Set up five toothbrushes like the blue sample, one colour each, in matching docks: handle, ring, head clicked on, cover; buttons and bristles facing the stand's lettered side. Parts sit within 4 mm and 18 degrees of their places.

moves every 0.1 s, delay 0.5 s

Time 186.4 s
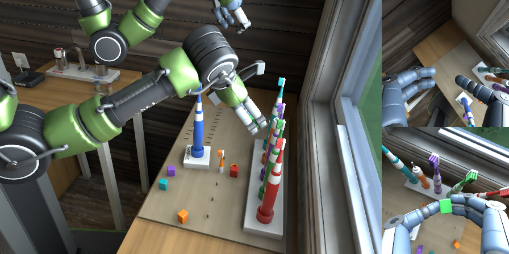C537 R534589379561579492511482402014t500485630i512515631m488517631e427575341 L527568458529589534552515416033t500525629i512475630m488475631e439574447

hold
hold
hold
hold
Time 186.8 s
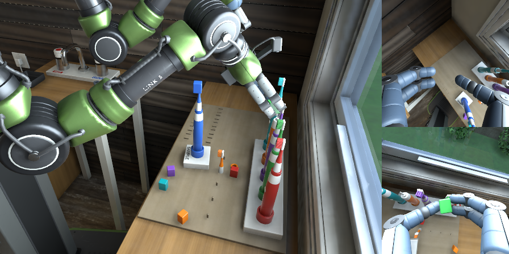C537 R542582374564573474489475404014t500485630i512515631m488517631e431574344 L527568458529590533552515416033t500525629i512475630m488475631e439574447

hold
hold
hold
R498499499
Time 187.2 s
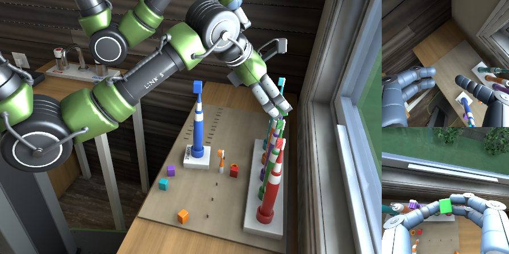C537 R543583373564569467481473406014t500485630i512515631m488517631e431574344 L527568458529589533552515416033t500525629i512475630m488475631e439574447

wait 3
R498502500501504499500
R498504500502506498500
R498507500502506498500
R499506499
R498505497501502499500
R499502495
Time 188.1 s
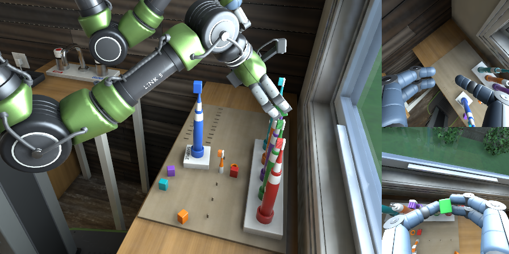C537 R543583373564569467480473406014t500485630i512515631m488517631e431574344 L527568458529589533552515416033t500525629i512475630m488475631e439574447

R501501495
R503500496501500500500
R504501497506500504500
R503502497512500508500
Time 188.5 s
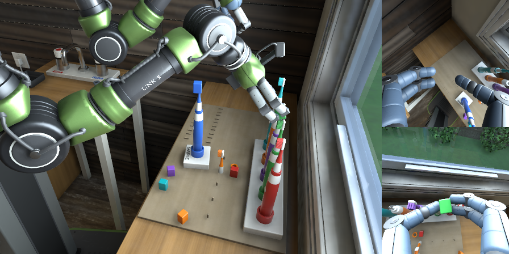C537 R543585373564569465475475406014t500485630i512515631m488517631e429574344 L527568458529590533552515416033t500525629i512475630m488475631e439574447

R501504497517500511500
R500506497518500512500
R499510498518500512500
R499512498516500511500
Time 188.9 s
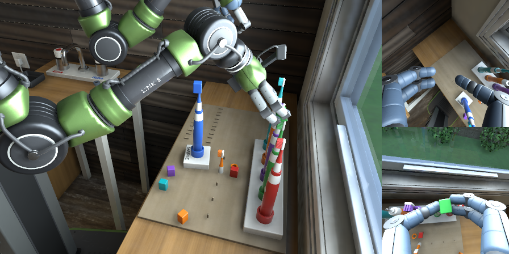C537 R544585372563569466475477406014t500485630i512515631m488517631e430574344 L527568458529589533552515416033t500525629i512475630m488475631e439574447

R498513499
R498511500506500504500
R498507500
hold
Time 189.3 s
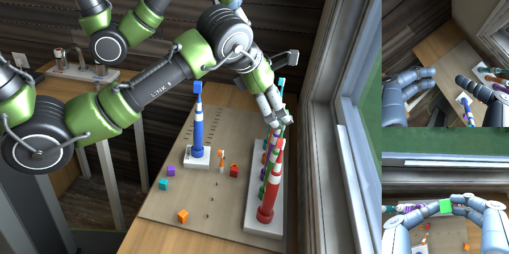C537 R544588371554582480477492403014t500485630i512515631m488517631e434574342 L527568458529590533552515416033t500525629i512475630m488475631e439574447

hold
hold
Rt500503499m500498499
Rt500501500i500499500m500499500
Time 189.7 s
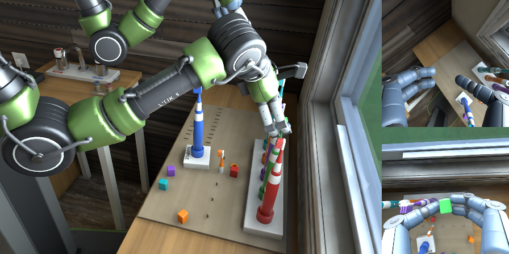C537 R544592372548587488477499403014t500485630i512515631m488517631e434573341 L527568458529589533552515416033t500525629i512475630m488475631e439574447

Rt500499500i500501500m500501500
Rt500498500i500502500m500502500
Rt500496500i500504500m500504500
Rt500495500i500505500m500505500
Rt500495500i500504500m500503500
Rm500501500
R498497500
R496489501
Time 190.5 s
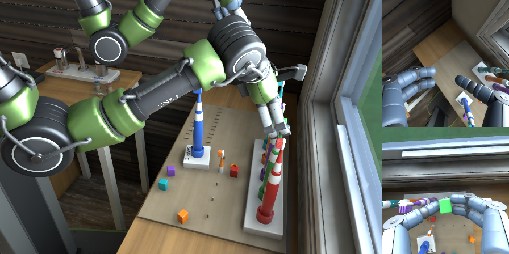C537 R544592372548587488477500403017t500483630i512517631m488518631e434573341 L527568458529590533552515416033t500525629i512475630m488475631e439574447

R493480502
R489474506500501501500
R483474511501501503500
R475482522502503506500
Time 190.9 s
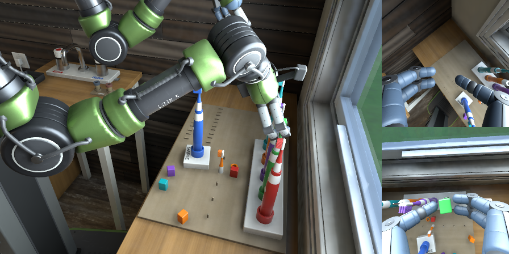C537 R544592372548587488477500403026t500478630i512521631m488521631e434573341 L527568458529589533552515416033t500525629i512475630m488475631e439574447

R467493532502503508500
R464512538503504508500
R465530539503504508500
R471547535503504508500
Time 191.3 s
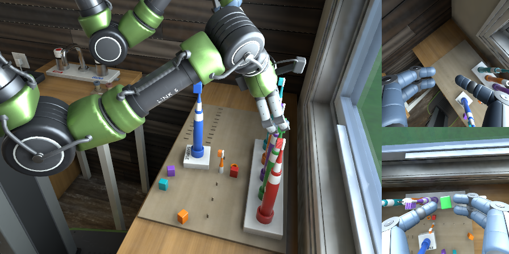C537 R542586373547587488477499403027t500478630i512521631m488521631e435573342 L527568458529589534552515416033t500525629i512475630m488475631e439574447

R478558530502504508500
R485565524502503507500
R489569519502503507500
R493571514502502506500
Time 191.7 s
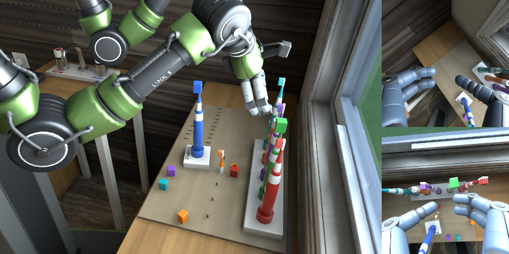C537 R532585383540591489473500404027t500477630i512521631m488521631e432574344 L527568458529590534552515416033t500525629i512475630m488475631e439574447

R495571511502502505500
R499571508502502504500
R501567505502502503500
R504557502
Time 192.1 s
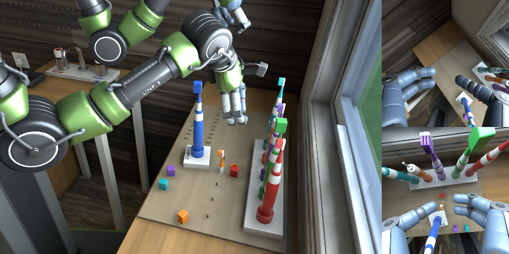C537 R525604392532594489469499405027t500477630i512521631m488521631e427575344 L527568458529590533552515416033t500525629i512475630m488475631e439574447

R504543499501501501500
R503526498
hold
hold
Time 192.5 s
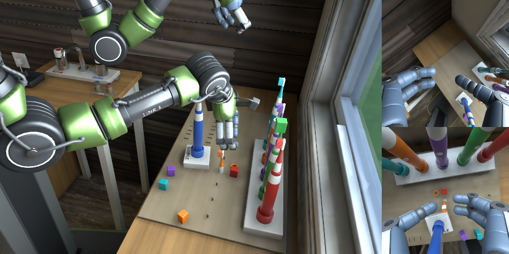C537 R524627396525596490467499406027t500477630i512521631m488521631e428575345 L527568458529589533552515416033t500525629i512475630m488475631e439574447

R499500500
hold
hold
R501507500
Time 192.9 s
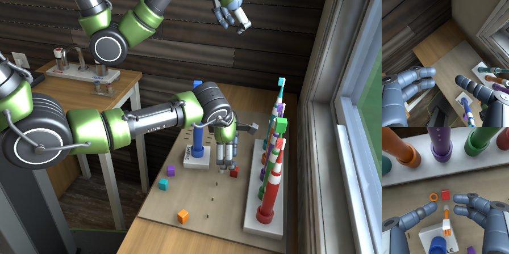C537 R526641396524597491466499406027t500477630i512521631m488521631e430574346 L527568458529590533552515416033t500525629i512475630m488475631e439574447

R503514500501501500500
R504519499
R504519498
R503516498
R502512498
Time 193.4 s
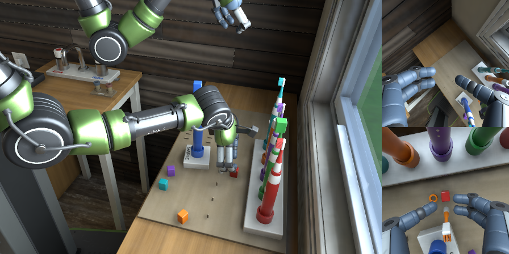C537 R526642397524597491466500406027t500477630i512521631m488521631e430574346 L527568458529590533552515416033t500525629i512475630m488475631e439574447

R501507499
hold
R499501499
hold
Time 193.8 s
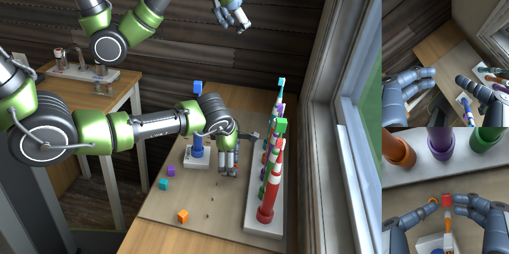C537 R527648396523597491465500406027t500477630i512521631m488521631e433573347 L527568458529590533552515416033t500525629i512475630m488475631e439574447

hold
hold
hold
hold
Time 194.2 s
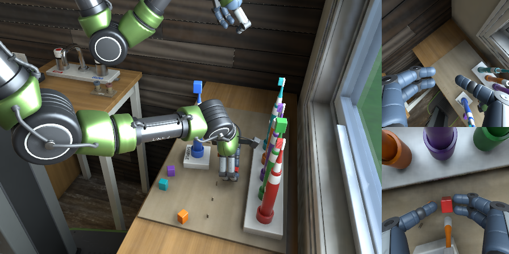C537 R528650396524597491465500406027t500477630i512521631m488521631e434573347 L527568458529590533552515416033t500525629i512475630m488475631e439574447

Rt500506500i500495500m500495500
hold
Ri500495500m500495500
Rt500506500i500495500m500495500
Rt500506500i500495500m500495500
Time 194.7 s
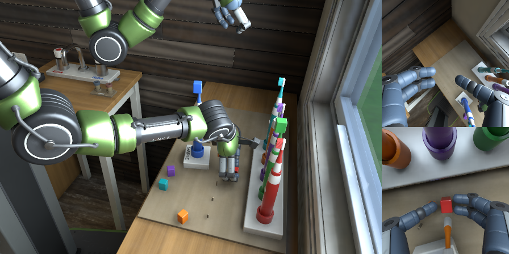C537 R528650396524597491465500406027t500478630i512521631m488521631e434573347 L527568458529590533552515416033t500525629i512475630m488475631e439574447

Rt500501499i500499499m500499499
Rt500503497i500498498m500498498
Rt500505496i500496497m500496497
Rt500506496
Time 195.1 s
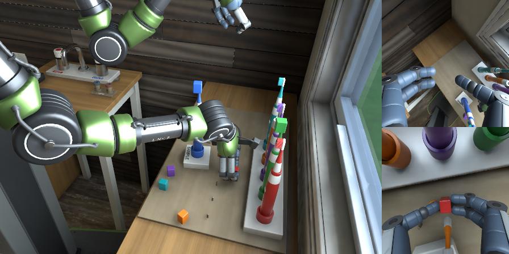C537 R528650396524597491465500406016t500483630i512516631m488516631e433573347 L527568458529590533552515416033t500525629i512475630m488475631e439574447

hold
R499494500
R499485500m500495498
R499472499500500499500
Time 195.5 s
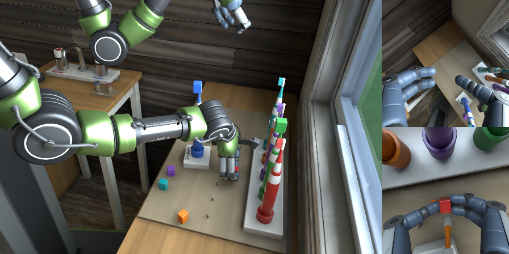C537 R528650396524597491465500406014t500485629i512515630m488516630e433573347 L527568458529590533552515416033t500525629i512475630m488475631e439574447

R498458496501499497500
R498446493501499496500
R498437490502499495500
R499432487502500495500
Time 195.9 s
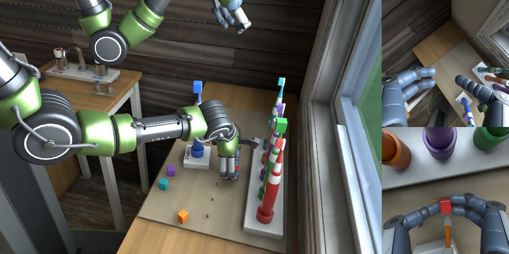C537 R528649396524597491465500406013t500485629i512515630m488516630e433573347 L527568458529590533552515416033t500525629i512475630m488475631e439574447

R500430484502500495500
R502430482502500495500
R503431480502499494500
R504432477502499494500
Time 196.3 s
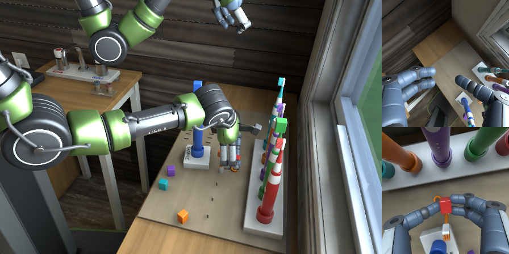C537 R528634395527596493466503406013t500485629i512515630m488516630e428575344 L527568458529590533552515416033t500525629i512475630m488475631e439574447

R506433475502499494500
R507434471502500494500
R509437467503500494500
R510443461503500493500
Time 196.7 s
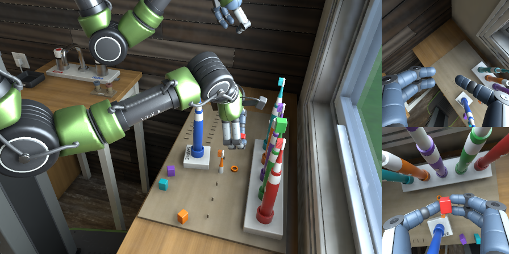C537 R528611390533594496466507406013t500485629i512515630m488516630e426576342 L527568458529590533552515416033t500525629i512475630m488475631e439574447

R512450454503499492500
R513465449503499492500
R513483447503499492500
R510501451502499493500
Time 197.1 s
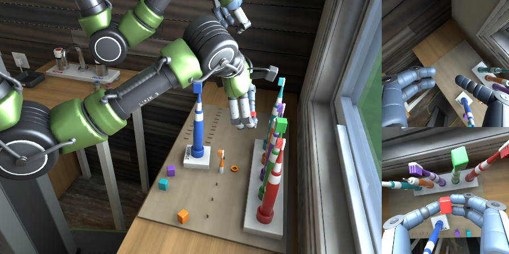C537 R531590381540592498468512406013t500485629i512515630m488516630e428575341 L527568458529590533552515416033t500525629i512475630m488475631e439574447

R507514461502500494500
R504517474501500496500
Rt500504499i500495498
hold
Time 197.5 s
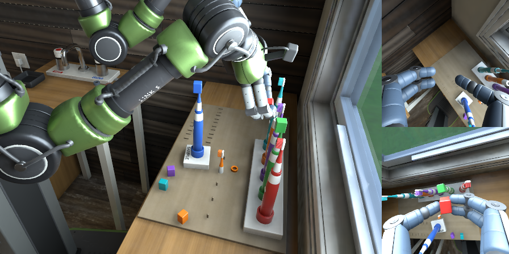C537 R535577366547588502470519406013t500485629i512515630m488516630e430575337 L527568458529590533552515416033t500525629i512475630m488475631e439574447

R499501499500500499500
hold
hold
R498503499502501500500
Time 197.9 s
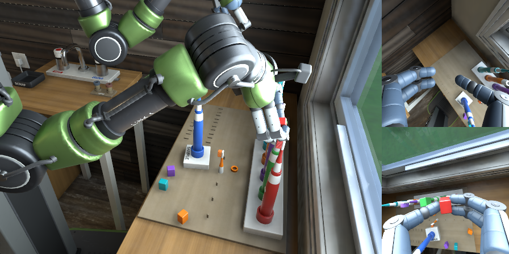C537 R538581356552586504472522407013t500485629i512515630m488516630e426576335 L527568458529589534552515416033t500525629i512475630m488475631e439574447

R498506499504501501500
R499509499
R499508500
R500505502
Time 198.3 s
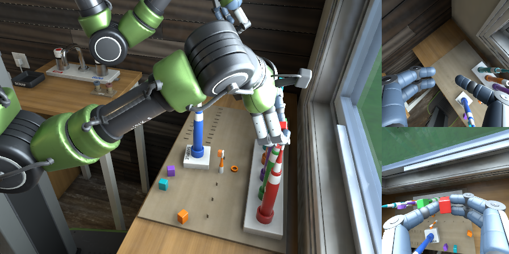C537 R538582355552585504472522407014t500484630i512515630m488515630e426576335 L527568458529590534552515416033t500525629i512475630m488475631e439574447

R500502503
R502500502
R504499501500500501500
R505500500497500506500
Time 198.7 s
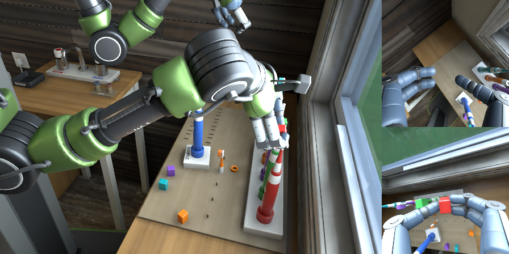C537 R538584355552585507471525408014t500484630i512515630m488515630e425576334 L527568458529589534552515416033t500525629i512475630m488475631e439574447

R504502501493500513500
R503505501490500517500
R502506502489500519500
R500509501490501518500
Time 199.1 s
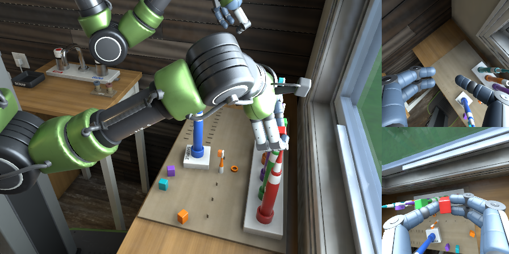C537 R538585356551586507471525408014t500484630i512515630m488515630e425576334 L527568458529589534552515416033t500525629i512475630m488475631e439574447

R499511501491501517500
R498512500
R498510499496500506500
R497507499
